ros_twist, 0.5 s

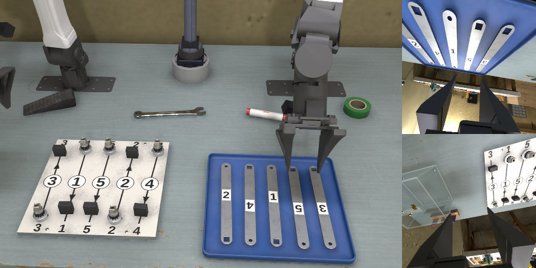R 369 -353 991, 26 0 -97, 2 100 1, 75. L 426 234 902, 67 -1 -74, 3 100 1, 52. Camera 992 74 1468, -75 -4 -66, -4 100 -1

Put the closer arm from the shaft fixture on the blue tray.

right_twist: {linear: {x: 0.000, y: 0.000, z: 0.000}, angular: {x: 0.00, y: 0.00, z: 0.00}}
right_gripper: {position: 0.075}
left_twist: {linear: {x: -0.035, y: 0.009, z: 0.087}, angular: {x: 0.01, y: 0.09, z: -0.01}}
left_gripper: {position: 0.075}
